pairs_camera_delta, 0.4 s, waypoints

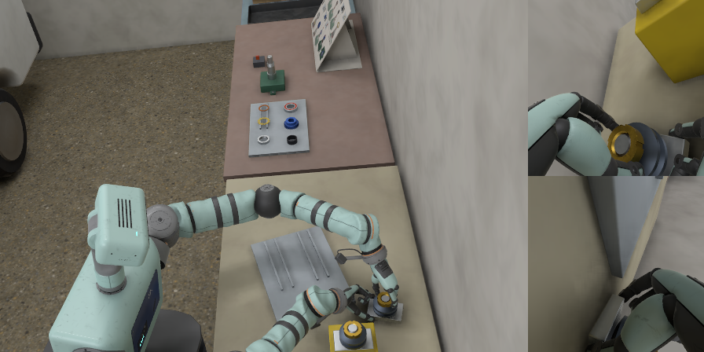R 289 351 1629, 83 52 18, 27 -66 70, 34, tips 13 8 105, 13 70 105, 6 38 53. L 314 316 1586, 11 73 67, -60 -49 63, 27, tips 13 -13 104, 13 -67 105, 6 -38 53. Base. Camera 1383, -12 -74 -66

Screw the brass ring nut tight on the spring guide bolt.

R: position x=+0 y=+0 z=+0 rotation rx=+0.1 ry=+0.0 rz=+0.0 grip=-15 thumb thumb_x=+3 thumb_y=+28 thumb_z=-5 index index_x=+3 index_y=-27 index_z=-6 middle middle_x=+0 middle_y=+0 middle_z=+0 | L: position x=-1 y=+1 z=-1 rotation rx=-6.2 ry=-36.7 rz=-33.2 grip=+5 thumb thumb_x=+0 thumb_y=+4 thumb_z=+0 index index_x=+0 index_y=-4 index_z=+0 middle middle_x=+0 middle_y=+1 middle_z=+7 | base forward=+0 left=+0 turn_left=+0.0
